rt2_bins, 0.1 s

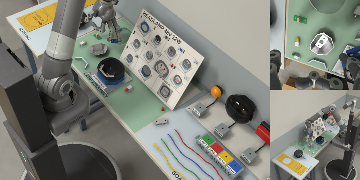R 478 274 141, -15 17 -97, 14 -97 -19, 138, tips 0 -93 176, 30 110 168, 0 69 178, -30 -24 130. Camera -305 -864 1322, 43 47 -77, 75 -66 1

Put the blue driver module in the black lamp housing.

0 122 115 128 127 128 98 0 128 128 128 128 128 128 128 128 128 128 128 128
